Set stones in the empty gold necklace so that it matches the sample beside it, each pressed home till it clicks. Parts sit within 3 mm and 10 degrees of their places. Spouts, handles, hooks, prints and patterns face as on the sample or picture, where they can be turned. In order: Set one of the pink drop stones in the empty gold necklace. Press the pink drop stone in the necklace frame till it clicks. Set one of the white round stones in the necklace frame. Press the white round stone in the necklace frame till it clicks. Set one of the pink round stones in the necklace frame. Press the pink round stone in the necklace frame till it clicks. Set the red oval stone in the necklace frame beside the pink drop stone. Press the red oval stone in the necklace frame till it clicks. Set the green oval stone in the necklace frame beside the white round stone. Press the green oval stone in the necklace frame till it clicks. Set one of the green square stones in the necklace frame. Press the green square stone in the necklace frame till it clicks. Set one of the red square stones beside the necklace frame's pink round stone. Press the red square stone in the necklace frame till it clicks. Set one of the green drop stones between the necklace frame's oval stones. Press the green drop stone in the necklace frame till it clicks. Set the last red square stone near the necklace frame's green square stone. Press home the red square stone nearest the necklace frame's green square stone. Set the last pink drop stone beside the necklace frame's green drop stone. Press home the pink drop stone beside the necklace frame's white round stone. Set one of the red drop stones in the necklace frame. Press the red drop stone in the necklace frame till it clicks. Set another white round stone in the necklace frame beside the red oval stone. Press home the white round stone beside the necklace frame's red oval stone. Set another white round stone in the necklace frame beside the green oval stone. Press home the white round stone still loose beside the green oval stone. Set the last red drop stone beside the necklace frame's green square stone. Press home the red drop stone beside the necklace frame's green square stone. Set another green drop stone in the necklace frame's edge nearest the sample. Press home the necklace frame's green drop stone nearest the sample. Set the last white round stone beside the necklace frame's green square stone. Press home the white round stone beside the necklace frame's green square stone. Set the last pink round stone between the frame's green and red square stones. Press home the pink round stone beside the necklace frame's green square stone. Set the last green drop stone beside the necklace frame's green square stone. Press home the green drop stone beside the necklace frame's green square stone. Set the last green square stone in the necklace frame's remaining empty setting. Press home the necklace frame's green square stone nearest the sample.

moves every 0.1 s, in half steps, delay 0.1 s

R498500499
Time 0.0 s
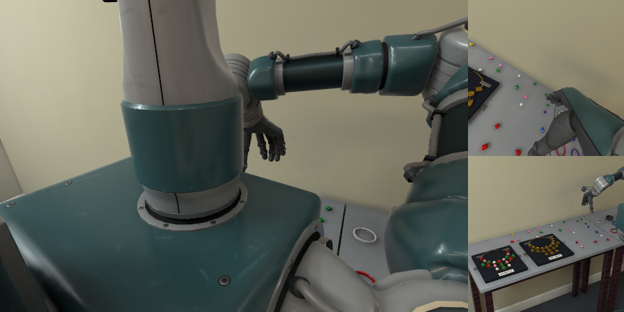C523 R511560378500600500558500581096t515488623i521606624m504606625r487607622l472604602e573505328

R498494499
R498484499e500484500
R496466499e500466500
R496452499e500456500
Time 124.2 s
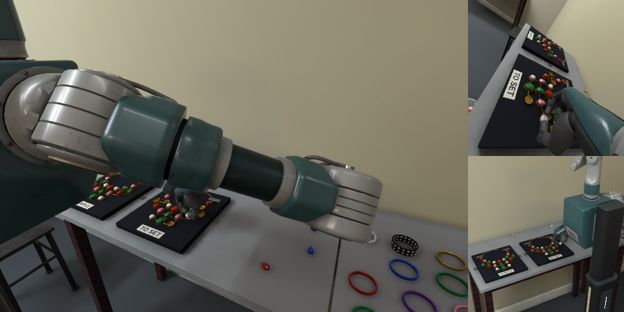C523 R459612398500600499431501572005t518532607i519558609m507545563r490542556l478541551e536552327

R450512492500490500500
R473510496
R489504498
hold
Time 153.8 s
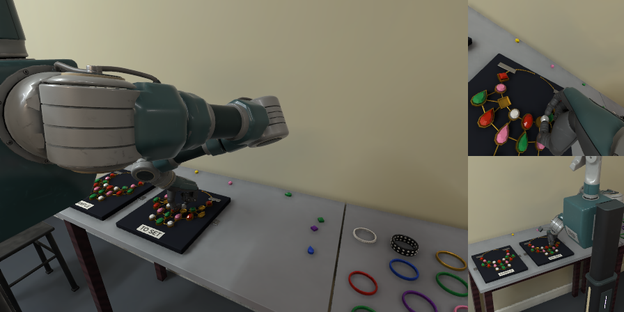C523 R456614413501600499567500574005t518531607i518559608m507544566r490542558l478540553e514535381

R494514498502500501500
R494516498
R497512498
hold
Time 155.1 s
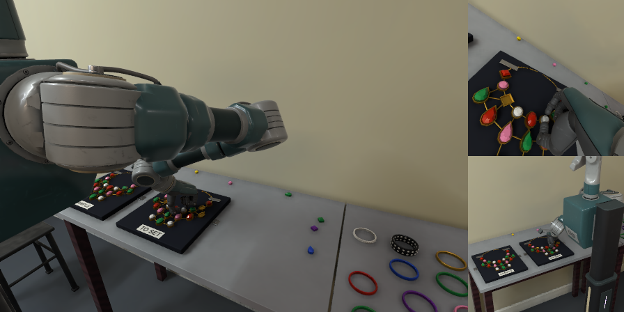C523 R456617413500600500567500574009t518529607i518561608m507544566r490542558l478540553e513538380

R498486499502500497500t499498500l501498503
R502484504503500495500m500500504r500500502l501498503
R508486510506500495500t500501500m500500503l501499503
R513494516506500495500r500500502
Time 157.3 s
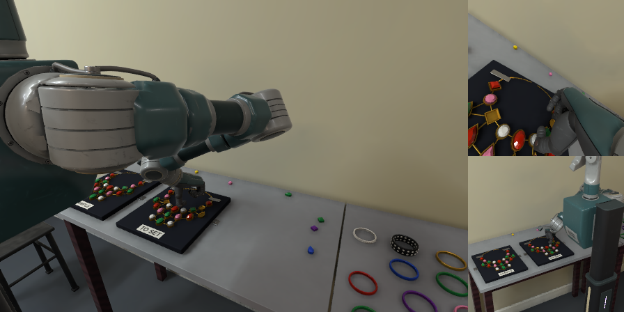C523 R462613421506600504560493579021t519521609i517569607m507544574r490540566l478538559e516531380

R569498605498446484500t499502498e524450482
R569500605498446484500e525472478
R568508602501446484500e517496482
R567518601503446485500e513518485
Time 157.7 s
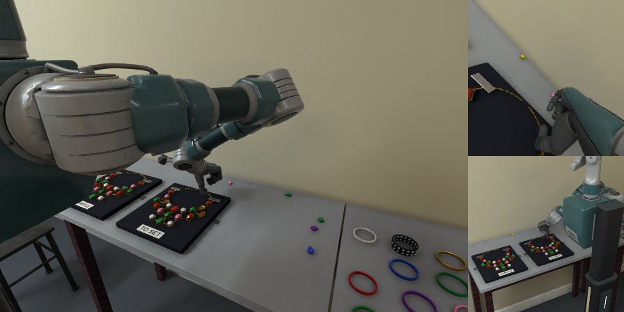C523 R476613441515599505528490595018t517524607i517569607m507544574r490540566l478538559e520522377

R564526592505450486500e507526490
R554528580505458489500e497524501
R540522559506468492500e491518506
R523516537503478495500e489510509
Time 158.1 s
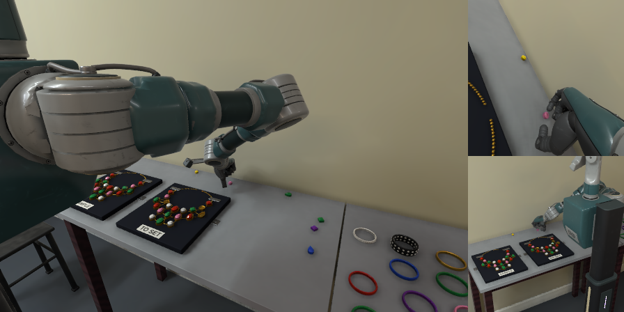C523 R489618460521597513494488599017t517524606i517569607m507544574r490540566l478538559e521525376

R509508518e494508505
R501504506503496499500e498510503
hold
hold
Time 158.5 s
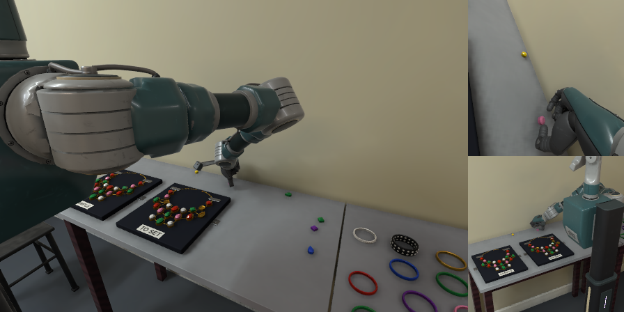C523 R493620465522596517483487598017t517524606i517569607m507544574r490540566l478538559e520526377

R498510496500518500500t500502500i500497500
R499518497498532499500t500504500i500495500
R497518498498536499500t501504500
R497508501500532500500t501504500i501495500
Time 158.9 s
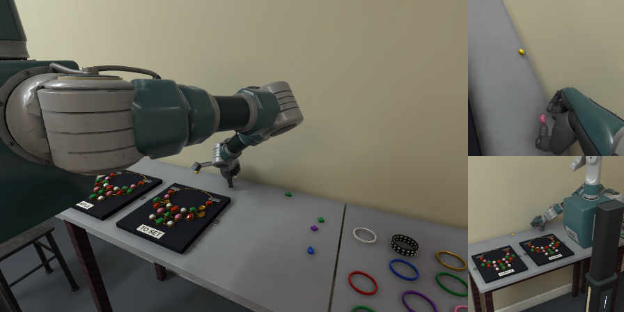C523 R493622465523596515494487599015t517526607i517567608m507544574r490540566l478538559e519529377

R496502499500520500500i501495500
Rt500502500i501495500
Rt500502500i500495500
Rt500503500i500495500
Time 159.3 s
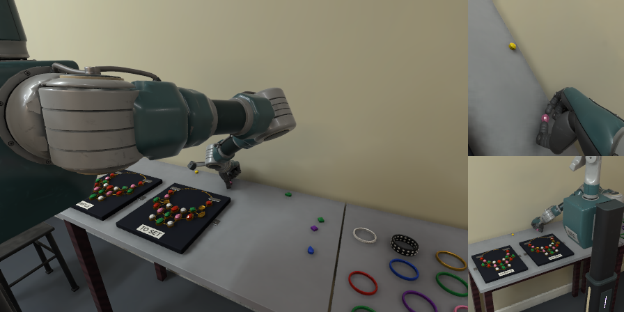C523 R493623465525596511508487599007t518530607i518561608m507544574r490540566l478538559e517531379

Rt500504500i500495500
R498500499t500501499i500499499
R498498499t500503497i501497497m500500498r500500498l500501499
R498486499t500505496i501495496m500500497r500500497l501501497e502486501
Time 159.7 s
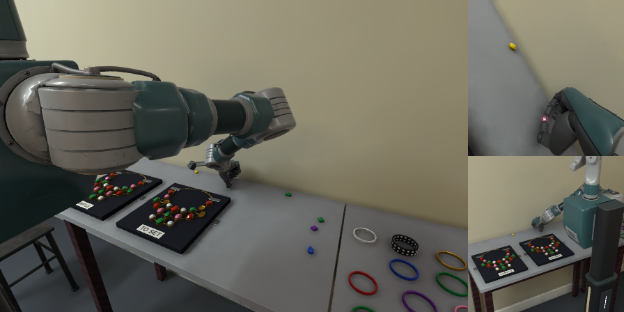C523 R493623465526596511508487599005t518531607i518558609m507544574r490540566l478538559e517531379

R496470495t500505497i501494497m500500497e504476501
R487462477501502498500m500500497r500500497l501501497e513472492
R477462453500504500500m500500497r500500497e522472481
R464468425500506500500m500500497r500500497l500500498e527482475
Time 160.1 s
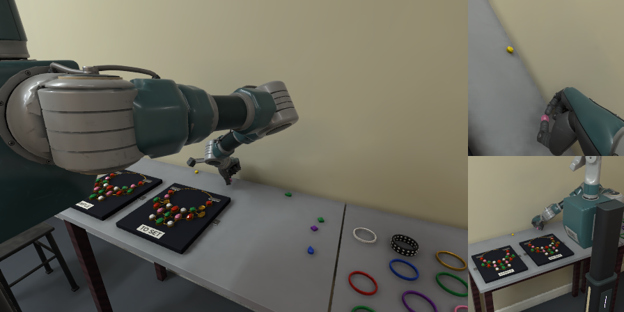C523 R492618464526596511508487599005t518532607i518559608m507544571r490540563l479540556e518527378

R456474408500508500500m500500497r500500497l500500498e524488475
R450482396500508500500e521498476
R448488395498508499500i501493496m500500497r500501497l500501498e515506481
R448492395498508499500e508510488
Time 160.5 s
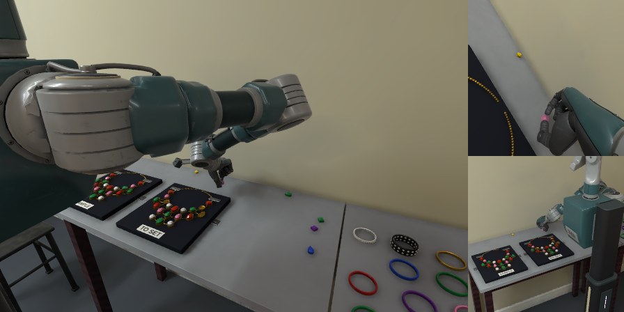C523 R484613446526596510513486598005t518532607i518560608m507544567r490540559l479540553e523524373

R449496397498508499500m500500497r500501498l500501498e504512493
R453504405500508500500e499522497
R459510419500508500500
R469514438m500501499r499501499
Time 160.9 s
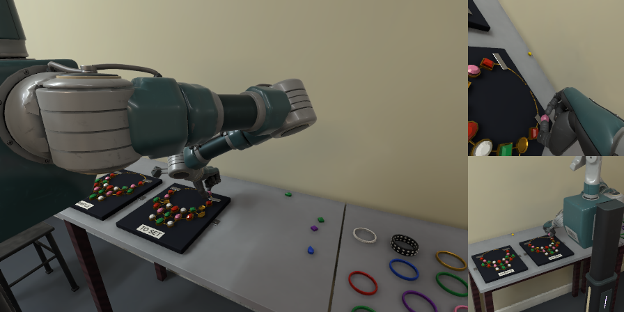C523 R475612426527596509519486597005t518532607i518559608m507544564r490541557l478541551e525527371

R479514459
R489510480498502499500
hold
R496500499
